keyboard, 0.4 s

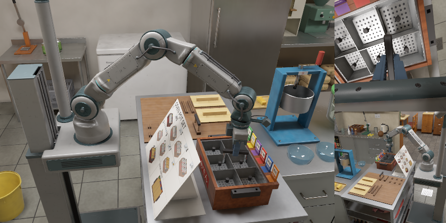R 266 666 805, 1 100 0, -11 0 -99, 13. Base. Camera 859, 1 52 85, 100 -1 0

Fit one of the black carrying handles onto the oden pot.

> d20 f5 s81 q11 x13
